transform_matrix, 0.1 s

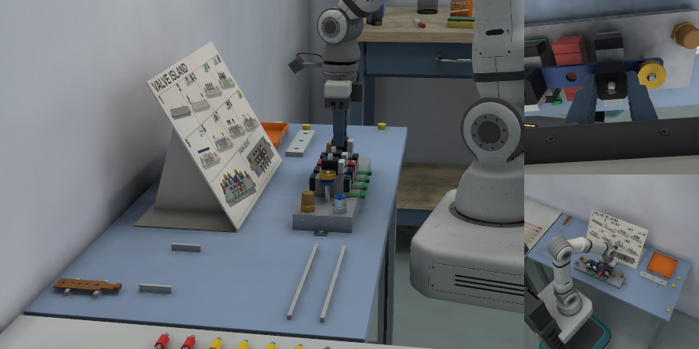R 377 -56 101, 0 0 -100, 22 -98 0, 29. Camera -178 1516 566, 40 -86 -31, -91 -41 -2
matrix: 0.977 0.215 -0.003 0.377 0.215 -0.977 0.001 -0.056 -0.003 -0.002 -1.000 0.101; gripper: 0.029

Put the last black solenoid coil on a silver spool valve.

matrix: 0.977 0.215 -0.004 0.377 0.215 -0.977 0.001 -0.056 -0.003 -0.002 -1.000 0.098; gripper: 0.044
